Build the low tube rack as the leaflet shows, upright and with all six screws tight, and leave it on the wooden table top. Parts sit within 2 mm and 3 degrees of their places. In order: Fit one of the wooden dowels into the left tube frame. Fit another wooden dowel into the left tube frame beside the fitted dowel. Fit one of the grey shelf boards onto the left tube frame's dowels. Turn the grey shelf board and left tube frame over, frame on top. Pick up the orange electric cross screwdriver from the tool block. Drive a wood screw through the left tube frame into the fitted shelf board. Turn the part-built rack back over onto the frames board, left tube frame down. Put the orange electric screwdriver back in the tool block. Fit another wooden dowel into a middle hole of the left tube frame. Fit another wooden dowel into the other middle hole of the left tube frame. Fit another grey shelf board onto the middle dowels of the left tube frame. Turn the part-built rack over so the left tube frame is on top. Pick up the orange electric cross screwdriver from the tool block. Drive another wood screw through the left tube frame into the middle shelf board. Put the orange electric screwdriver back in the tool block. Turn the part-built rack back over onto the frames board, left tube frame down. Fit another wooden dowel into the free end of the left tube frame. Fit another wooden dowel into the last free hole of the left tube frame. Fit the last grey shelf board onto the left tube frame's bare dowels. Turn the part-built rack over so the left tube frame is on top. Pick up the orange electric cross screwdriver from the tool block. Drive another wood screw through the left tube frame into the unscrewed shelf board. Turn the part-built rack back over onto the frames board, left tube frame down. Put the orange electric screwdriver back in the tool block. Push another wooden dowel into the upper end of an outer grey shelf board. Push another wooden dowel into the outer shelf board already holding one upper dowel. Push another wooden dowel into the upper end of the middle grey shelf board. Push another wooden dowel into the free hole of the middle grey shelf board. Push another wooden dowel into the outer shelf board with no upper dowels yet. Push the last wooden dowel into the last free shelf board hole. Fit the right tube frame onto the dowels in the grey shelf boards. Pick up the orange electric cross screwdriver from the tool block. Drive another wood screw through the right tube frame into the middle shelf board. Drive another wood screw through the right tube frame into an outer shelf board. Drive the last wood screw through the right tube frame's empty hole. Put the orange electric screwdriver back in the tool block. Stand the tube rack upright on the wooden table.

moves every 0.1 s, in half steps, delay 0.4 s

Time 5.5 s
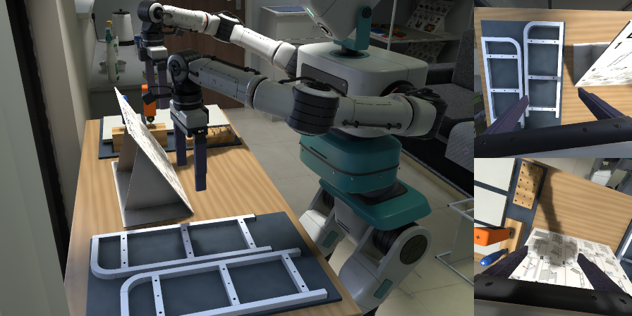C525 R437607583500600500542500409128e488559635 L472622487500600500458500591128e535564445

R548574505468546498460
R552572516470550496460
R556564527474552495465
R556556537477556494500
R557546551481558492500e610560553
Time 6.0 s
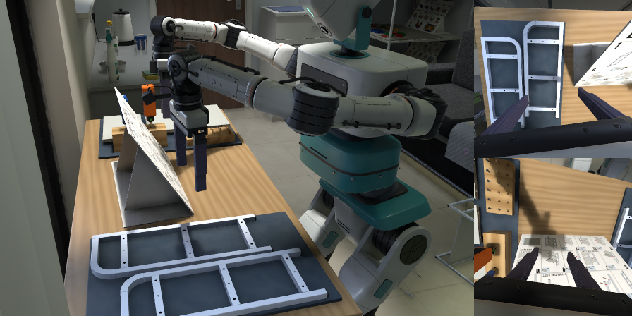C525 R444620582498598482519482403063e495567645 L472622487500600500458500591128e535564445

R559536564487558492500e616566542
R561526575492558490500
R564516583496558487500
R564508591501556482500
R563498597508556479500e583524501
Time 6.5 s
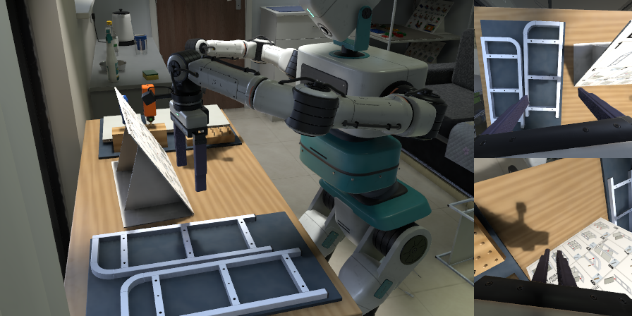C525 R460636593487593465467462413018e521584664 L473622487500600500458500591128e535565445

R565490600515554476500e558514497
R565484598519550473500e542482502
R560480591526544472500e527444507
R554478579528536473500e519424510
R540482558522526478500e509430508
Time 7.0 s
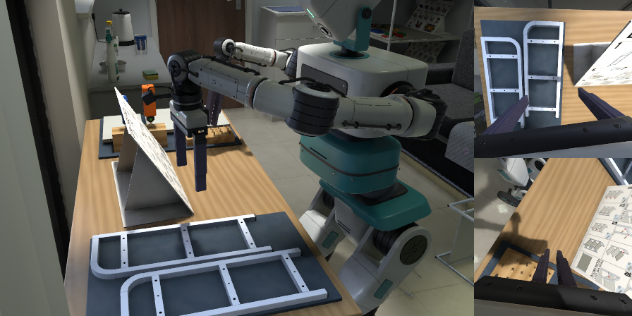C525 R477638617482595474422470445018e551596668 L473622487500600500458500591128e535565445

R526488537515516485500e499450504
R511492516507506493500
hold
hold
hold
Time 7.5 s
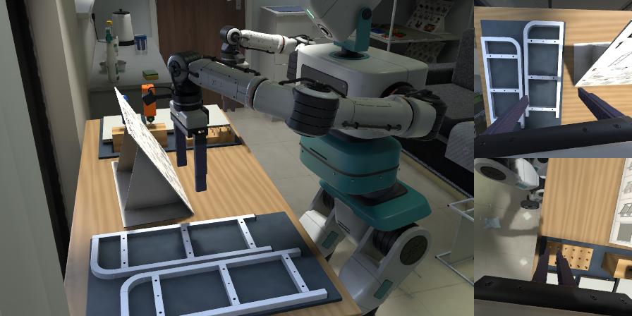C525 R491633638498600498404498473018e559584669 L473622487500600500458500591128e535565445

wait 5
R500508500 L505500485
R500518500e506486499 L511500463
R500528500e507476497 L516500436
R500536500e505480497 L522502413
R498540498e502492498 L527502397
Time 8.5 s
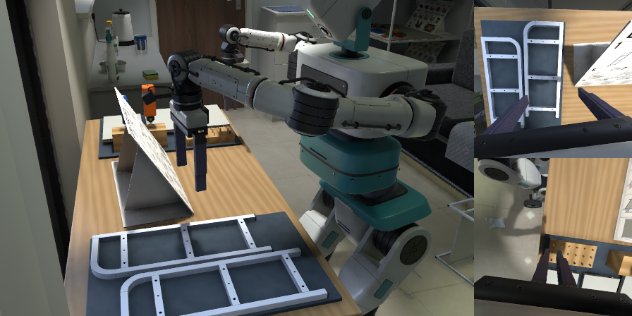C525 R492632639500600500403500474018e559581669 L472622487500600500458500591128e535565446

R498540498502500500500 L529498389
R500540500 L531498388
R500540500 L531502388e554502451
R500536500 L529500387
R500530500 L529498387
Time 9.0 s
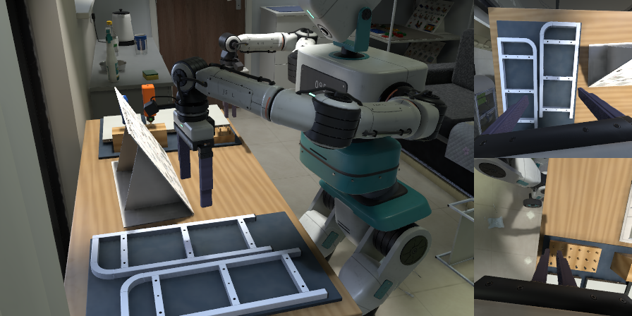C525 R492641639500600500403500474018e560577669 L477622467500600500458500591128e543566433

R498524500e500508502 L529500387
R498520500 L529502389
R500516500 L528500395
R502512500 L526500405
L519500430
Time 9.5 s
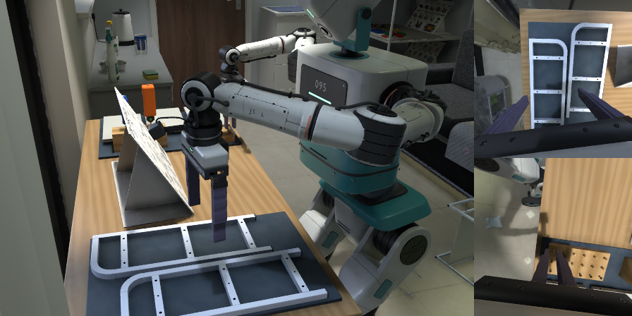C525 R492651639500600501403500474018e560577669 L486622436500600500458499591128e558568419

L513500454
L504500478
L501500494
hold
hold
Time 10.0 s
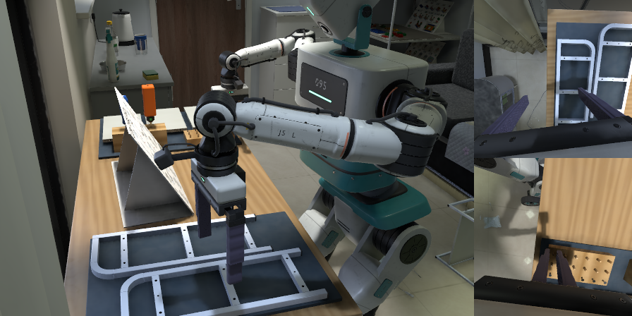C525 R492655639500600501403500474018e560578669 L493622410500600501458499591128e567569414

R500500500500500500482
hold
hold
hold
hold
hold
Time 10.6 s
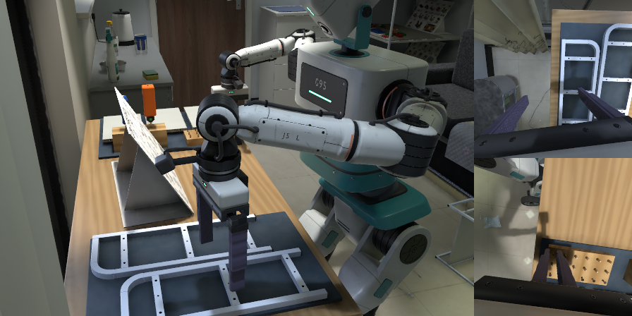C525 R492655639500600501403500474018e560578669 L494622407500600500458500591128e567569414

hold
R500494500
R500486500
R500474500
R498464498
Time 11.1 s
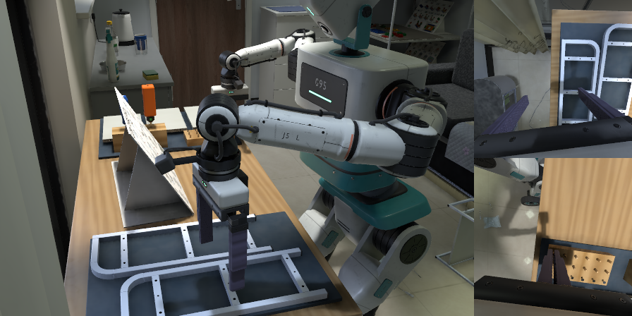C525 R492655639500600501403500474004e560578669 L494622407500600500458500591128e567569414

R498460489
R494460478
R487462451e458506504
R480466423e430510505
R476470402e399506497
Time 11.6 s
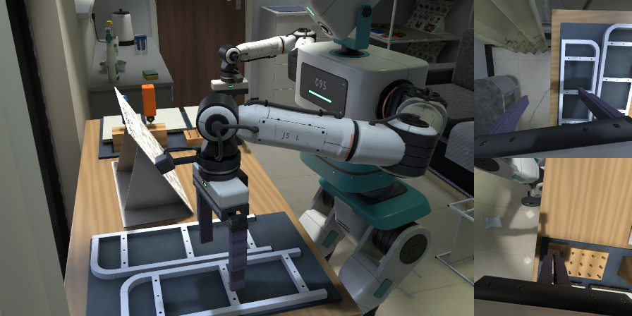C525 R491648638500600501403500474004e560577669 L494622407500600500458500591128e567569414

R474472389e382504490
R477476382 Le502494500
R479476382
R481480383
R484482381
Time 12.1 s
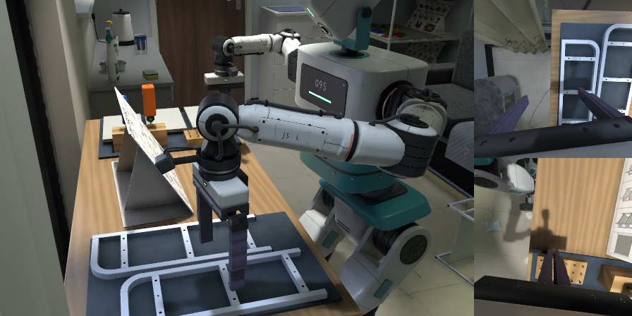C525 R487638619500600501403500474004e545578670 L494622407500600500458500591128e567569414

R486484377498502500500
R490486378
R494490379
R496492379e414494392 Le502500500
R500494378e428490387
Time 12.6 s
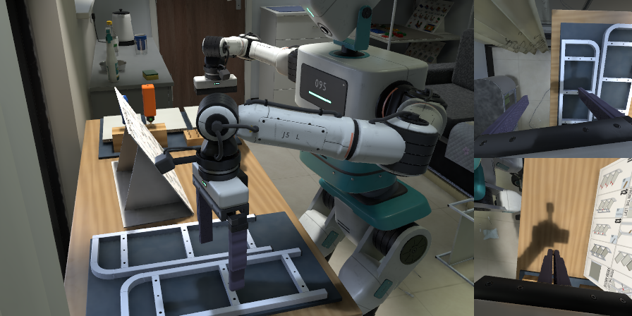C525 R482632586500600501403501474004e508580658 L494622407500600500458500591128e567568414

R503496376e440492385
R509502378
R513506378
R517508379
R520512382
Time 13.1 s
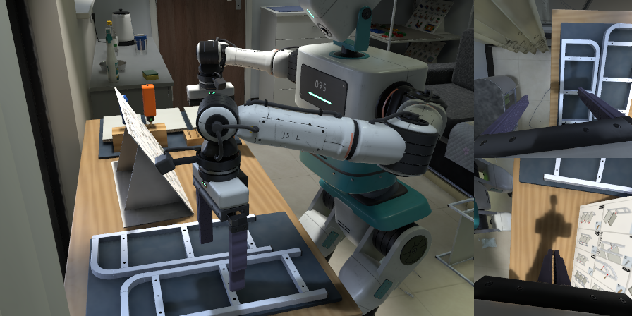C525 R481630552501600501403501475004e481579628 L494622407500600500458500591128e567568414

R524516382
R530520384
R536526387
R541532390
R548536395
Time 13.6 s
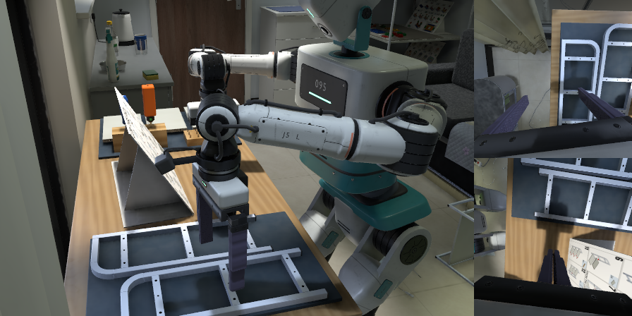C525 R486632519501600502403501475004e472579594 L494622407500600500458500591128e567568414

R553540400
R554542406
R554542419
R542534441
R527524464
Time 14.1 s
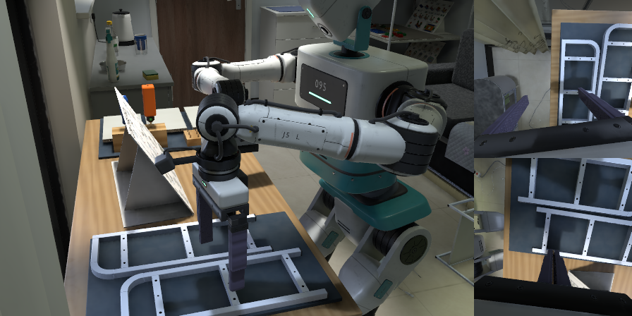C525 R498640489501600502403501475004e478581563 L494622407500600500458500591128e567568414

R511512484
hold
R498502500
hold
R500500500
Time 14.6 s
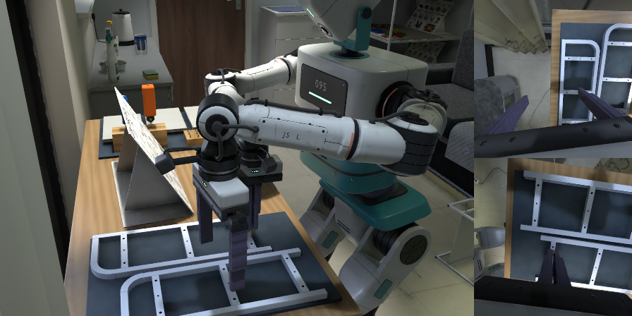C525 R509648472500600501403500475004e489584544 L494622407500600500458500591128e567568414

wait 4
R500506500
R500512500
R500520500
R500524500500502502500
R500522498
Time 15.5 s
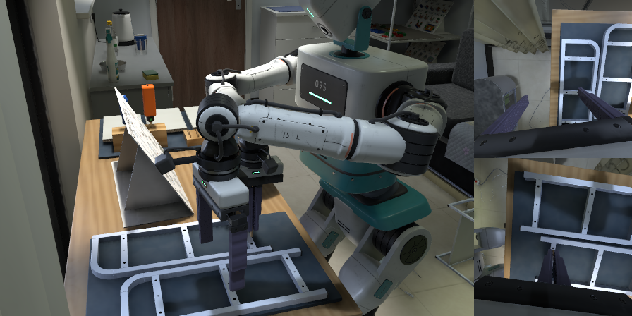C525 R509649472500600500403500475004e489585544 L494622407500600500458500591128e567568414

R500518500
R500514500
R500508500
R500506500
hold
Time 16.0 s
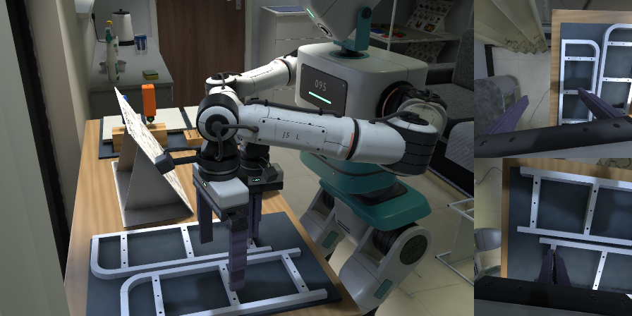C525 R509654472499600500403500476004e489587544 L494622407500600500458500591128e567568414

hold
R500510500
R500516500
R500518500
R500518500
R500518500
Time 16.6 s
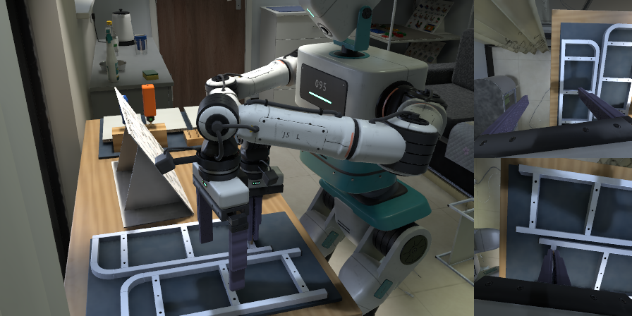C525 R509655472499600500403500476004e489588544 L494622407500600500458500591128e567568414

hold
hold
R498502500
hold
hold
hold
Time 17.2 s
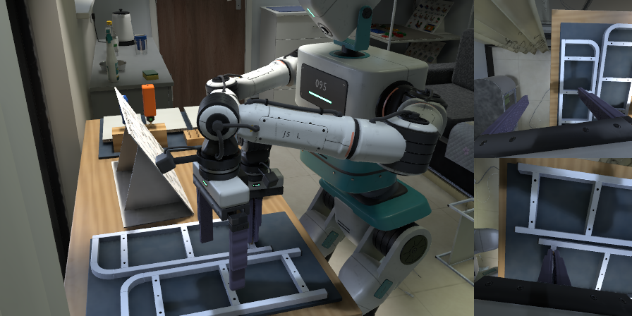C525 R509656472499600500403499476004e489588544 L494622407500600500458500591128e567568414

R500500500
hold
hold
hold
R500500500500500500514
hold
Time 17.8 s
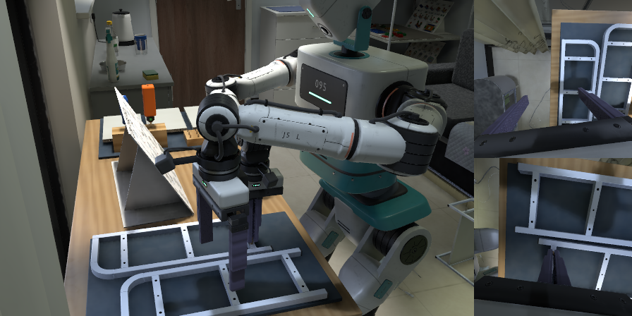C525 R509656472500600500403500475004e489588544 L494622407500600500458500591128e567568414

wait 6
R500496502
R499478504
R498462512
R492456533500498498500
R483456556
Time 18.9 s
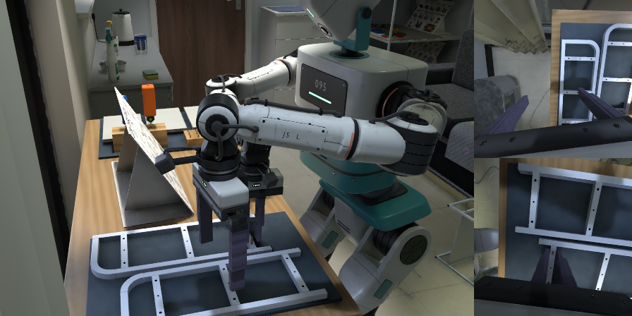C525 R509656472500600500403500475018e489588544 L494622407500600500458500591128e567568414

R477462581502498498500
R473468601
R471470609502498498500
R471474611
R473478611503500496500
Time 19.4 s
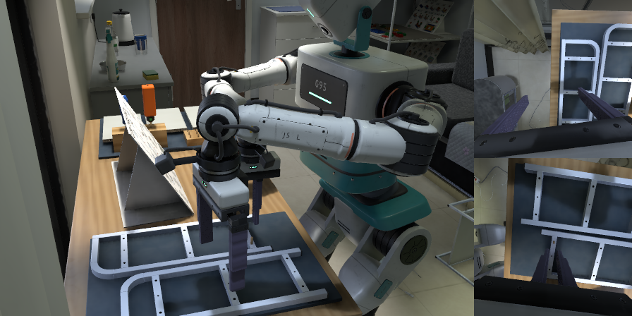C525 R507647479500600500403500475018e484584550 L494622407500600500458500591128e567568414

R473482613
R474486615
R474488615502500498500
R476490616503500496500
R478492616
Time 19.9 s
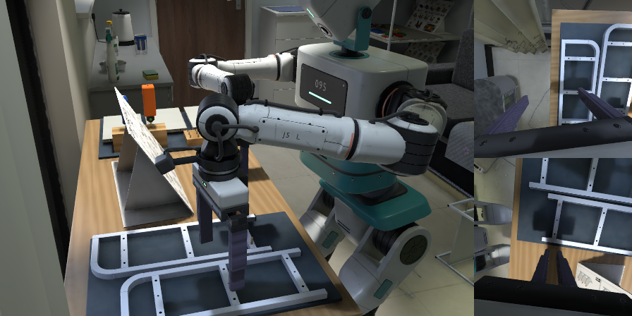C525 R499639508501600500404501473018e473581578 L494622407500600500458500591128e567568414

R480496616501500496500
R483498615501502496500
R485498615
R484500617503500496500
R486504617
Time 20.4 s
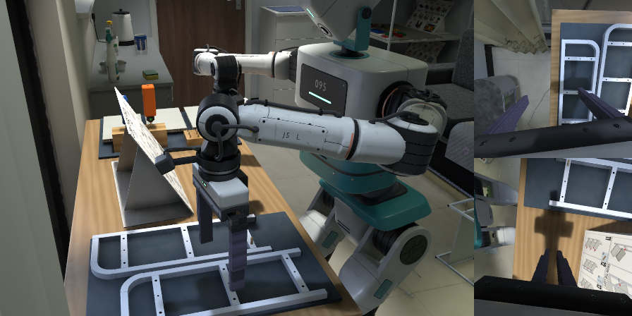C525 R493635540502600500404502474018e474581611 L494622407500600500458500591128e567568414

R488504618500502498500
R492506617
R494508617502502498500
R497508615
R499510616e613490550
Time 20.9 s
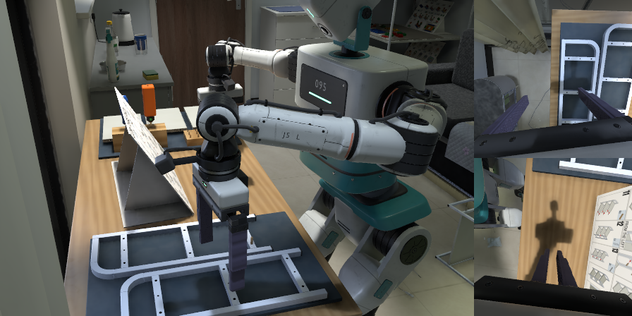C525 R488635571505600500403505474018e493582645 L494622407500600500458500591128e567568414

R501512616
R503514615502500502500
R507518615
R511518614501498504500e602494507
R513518606501498506500e595502502
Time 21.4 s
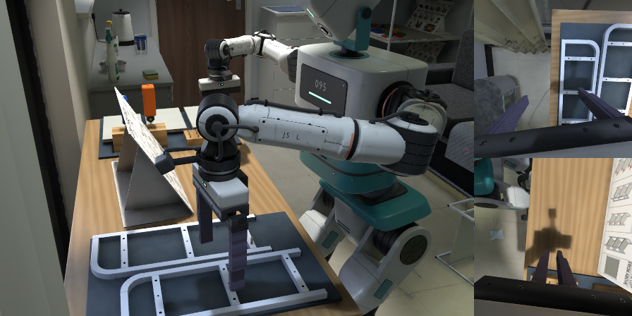C525 R487637604506600500403505476018e525578666 L494622407500600500458500591128e567568414

R515518594501498506500
R511516569503498505500
R506510544
R503504519502500502500
R501500504
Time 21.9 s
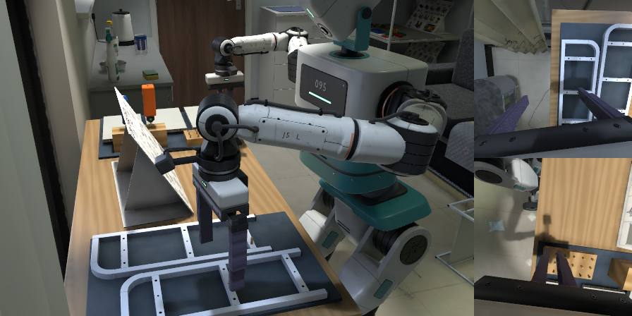C525 R489642635502600499403502475018e554577670 L494622407500600500458500591128e567568414

hold
hold
hold
hold
hold
